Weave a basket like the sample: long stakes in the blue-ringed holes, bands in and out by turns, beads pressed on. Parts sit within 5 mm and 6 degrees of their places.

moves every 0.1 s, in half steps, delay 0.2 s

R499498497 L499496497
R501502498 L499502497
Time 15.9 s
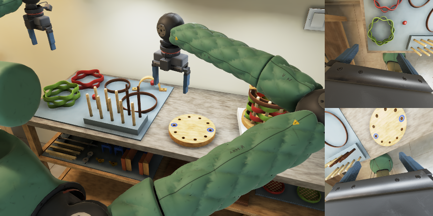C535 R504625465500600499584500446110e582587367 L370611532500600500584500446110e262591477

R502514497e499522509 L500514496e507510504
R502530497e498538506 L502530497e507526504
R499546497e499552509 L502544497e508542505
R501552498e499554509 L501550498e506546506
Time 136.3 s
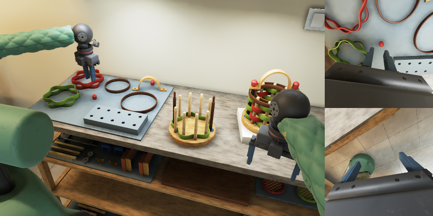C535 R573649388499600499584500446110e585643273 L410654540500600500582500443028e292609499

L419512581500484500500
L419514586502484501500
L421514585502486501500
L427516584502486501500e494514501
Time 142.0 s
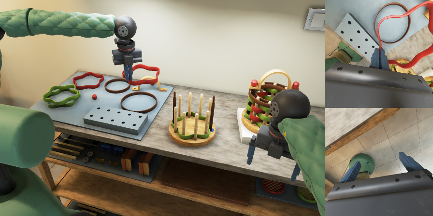C535 R573650388499600499584500446110e585643273 L464636502499600500595501530003e336578499

L585470424500480500500e600460474
L585474427500480500500e602464471
L585480427501480498500e601468470
L584484426499480497500e600472467
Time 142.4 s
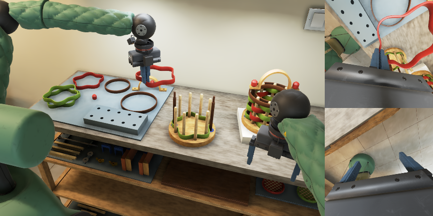C535 R573650388499600499584500446110e585643273 L483630486499600500590501544003e354568494

L586486422499478497500e604474465
L585488424500478500500e606478461
L584490426500480500500e605480459
L587490425501480498500e607484452
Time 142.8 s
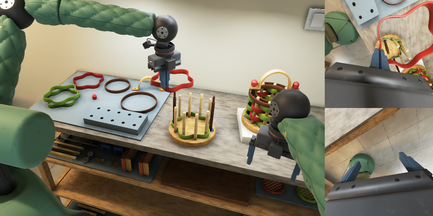C535 R573649388499600499584500446110e585643273 L501628471499600500582501557003e373561486

L583492427501480498500e600490452
L563500443501484498500e583498463
L541508462498490499500e559504479
L518512483
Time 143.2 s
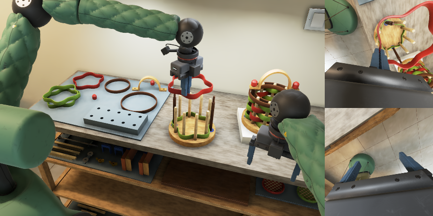C535 R573650388499600499584500446110e585643273 L519627455499600500573500569003e392556476

L503512495
L497506501501500498500
hold
hold
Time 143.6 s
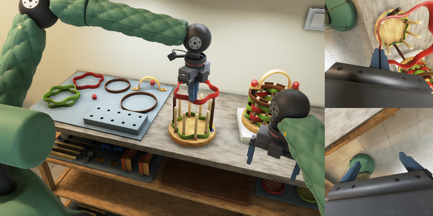C535 R573649388499600499584500446110e585643274 L523630452499600499571501571003e398556473

L496498500
hold
L496504500
L497512501
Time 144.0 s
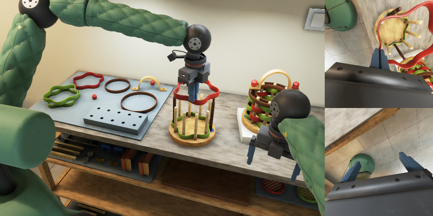C535 R573650388499600499584500446110e585643273 L523630452500600500571500571003e398556473

L496522500
L494528501
L494530501
L496528500
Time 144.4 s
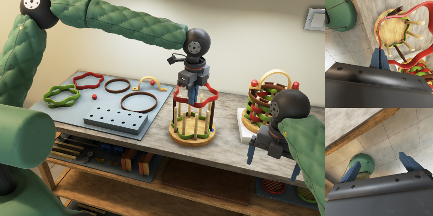C535 R573650388499600499584500446110e585643274 L522634452500600500571500571003e399557474

L496528500
L497528498e519512503
L497524498
L497518498
